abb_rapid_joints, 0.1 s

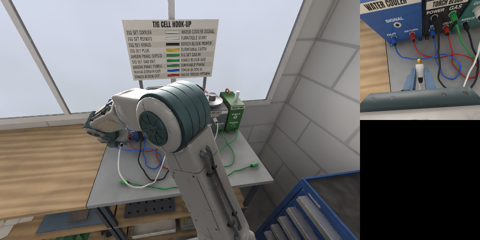R joints -34 23 9 100 -39 44 76, 542 306 157, 48 -8 -87, -16 -99 0, 17. Torso joints 477. Base. Head -11 37. Camera 9 134 653, 79 -15 -60, -18 -98 0
MoveAbsJ [-33.6,23.2,9.3,100.3,-38.9,44.4,76.4], vmax, fine, tool0;
g_MoveTo 17.3;
Set_torso [476.8];
Set_base [0.0,0.0,0.0];
Set_head [-10.6,36.7];

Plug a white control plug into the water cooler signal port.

MoveAbsJ [-31.3,31.4,10.4,90.3,-38.8,42.4,68.7], vmax, fine, tool0;
g_MoveTo 0.1;
